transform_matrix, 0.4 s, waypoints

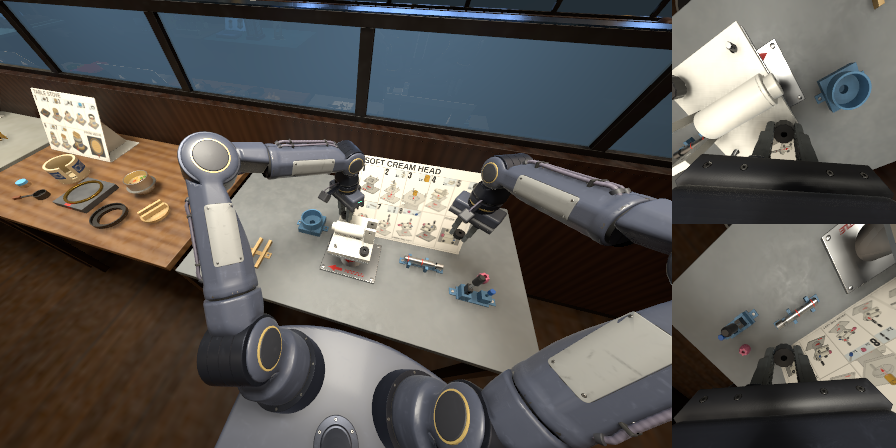R 498 -213 219, 0 0 -100, 49 87 0, 26. L 515 128 170, 0 0 -100, 57 82 0, 26. Base. Camera 45 21 743, 58 17 -79, 28 -96 0
right matrix: -0.870 0.494 -0.001 0.498 0.494 0.870 -0.001 -0.213 0.000 -0.001 -1.000 0.219; gripper: 0.026
left matrix: -0.822 0.569 -0.002 0.515 0.569 0.822 -0.001 0.128 0.001 -0.002 -1.000 0.170; gripper: 0.026
base: 0.000 0.000 0.000

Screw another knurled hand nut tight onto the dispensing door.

right matrix: -0.869 0.494 -0.001 0.498 0.494 0.869 -0.001 -0.213 0.000 -0.001 -1.000 0.219; gripper: 0.015
left matrix: -0.818 0.576 -0.003 0.514 0.576 0.818 -0.001 0.128 0.001 -0.002 -1.000 0.169; gripper: 0.036
